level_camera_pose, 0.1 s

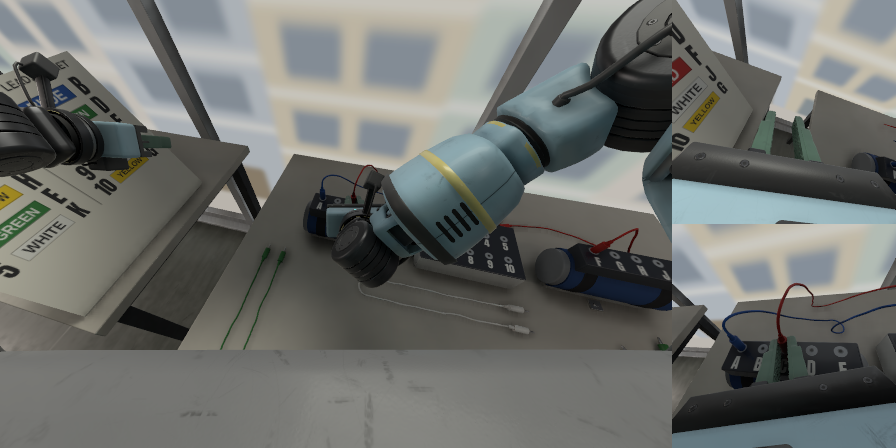R 39 373 331, 0 47 88, 100 0 1, 11. L -348 256 380, 7 59 81, 100 0 -9, 25. Base. Head 0 54. Camera 1303, 0 81 59, 100 0 0
R510593333500547588600500501011 L413564345507559581600500491025 B500500500 E500500

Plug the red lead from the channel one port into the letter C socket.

R510593333500548588600500500000
